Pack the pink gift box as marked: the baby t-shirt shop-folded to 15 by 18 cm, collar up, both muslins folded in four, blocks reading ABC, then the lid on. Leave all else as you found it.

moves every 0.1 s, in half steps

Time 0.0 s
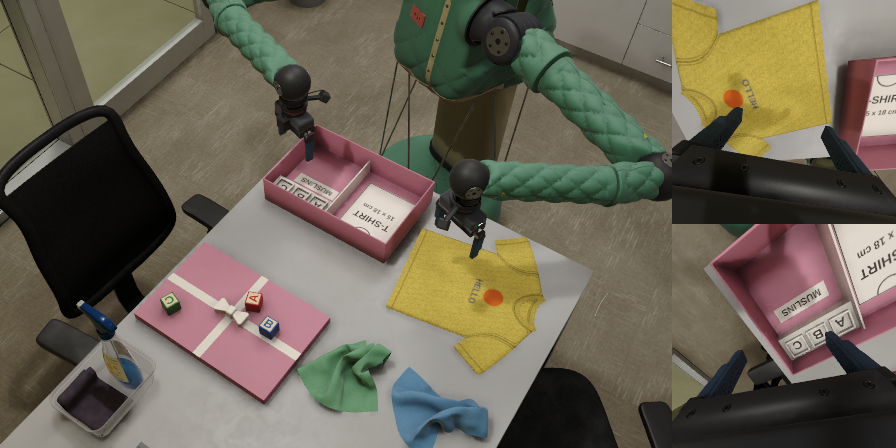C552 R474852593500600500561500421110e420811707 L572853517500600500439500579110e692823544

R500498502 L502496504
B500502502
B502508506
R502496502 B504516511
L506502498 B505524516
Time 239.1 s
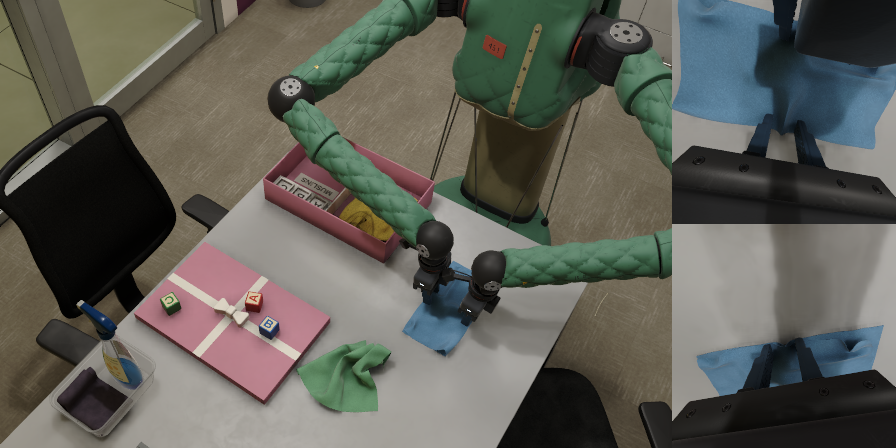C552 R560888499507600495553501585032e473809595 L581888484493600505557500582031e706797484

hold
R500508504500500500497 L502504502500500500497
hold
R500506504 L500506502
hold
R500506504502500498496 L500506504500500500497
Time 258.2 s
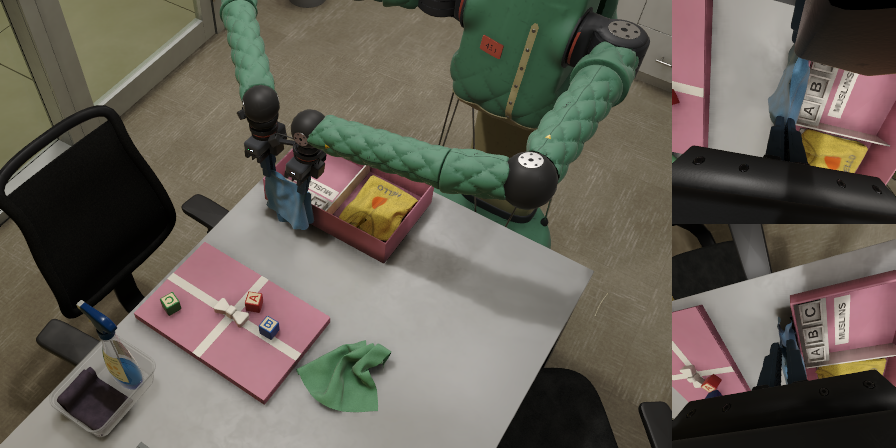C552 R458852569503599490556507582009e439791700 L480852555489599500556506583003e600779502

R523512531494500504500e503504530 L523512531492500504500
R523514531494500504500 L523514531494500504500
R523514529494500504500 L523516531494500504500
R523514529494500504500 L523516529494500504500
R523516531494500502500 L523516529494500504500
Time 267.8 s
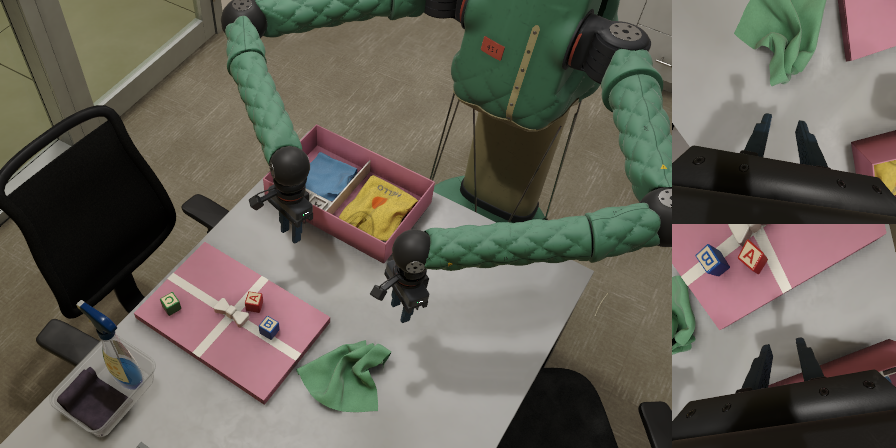C552 R473852517497599488433507574034e444791646 L535854464495600496457502590035e664780481

R506508416498470506500 L480518421498478502500
R506510416498472506500 L477520427498480502500
R506508412498472506500 L469518433500480502500
R506510414496472506500 L467522437500480502500e426532509
R506512414496474506500 L465526444500482500500e421530514
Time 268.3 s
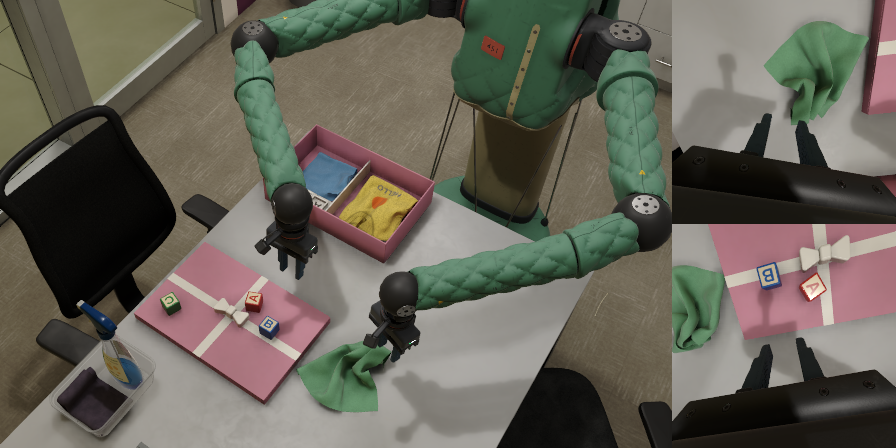C552 R474856492496599486415504553034e452792625 L528860444495600496440500580035e652785482

R506514414496476506500 L465528448498484500500e421534516
R508518418496478506500 L470536455498486502500e429544517
R510522421496480504500 L474544463498488502500e427546517
R509524432498484504500 L479548473498490502500
R509522443498486504500 L483550485498494500500
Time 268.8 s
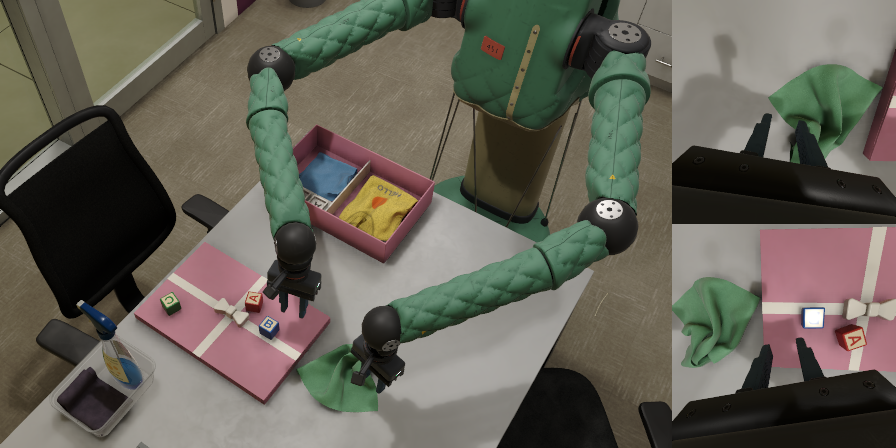C552 R476862470495599484406501534034e464795605 L520872431495600495430500572035e638792485

R510520459498490502500 L488546495500496500500
R507516472498494502500 L490536498
R505510484 L494522500
R504504492500498500500 L498512502
R502500498
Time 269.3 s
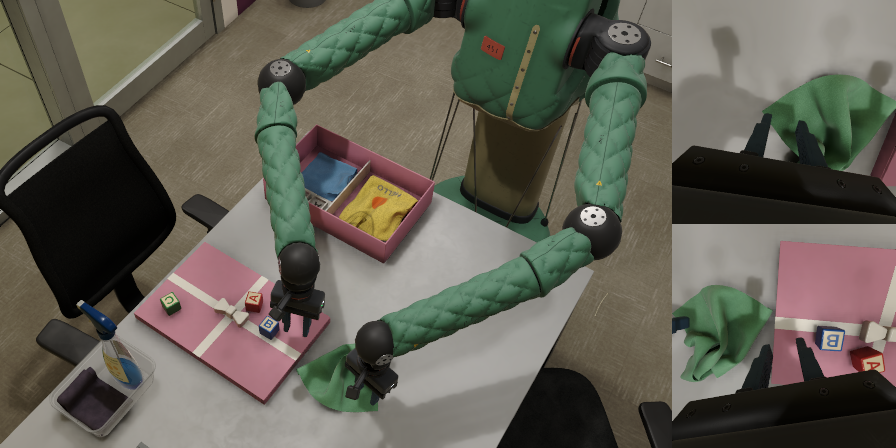C552 R478867462495599484404500529034e469798598 L517881430495600495429500570035e634798486

hold
L500496502
hold
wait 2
R500496504 L500496504
R498496504
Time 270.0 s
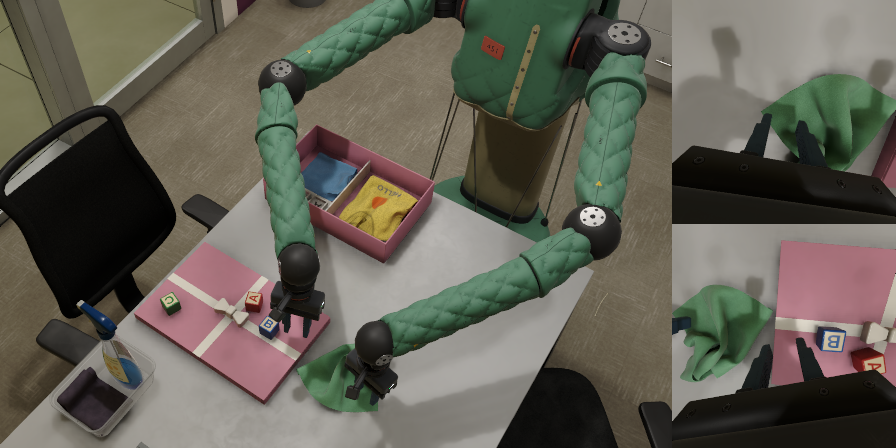C552 R478867462495599484404500529034e469798598 L517882430495600495429500570035e634799486

R498496504 L500496504
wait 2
L500496502
hold
L500498502
L502502502
L502504502
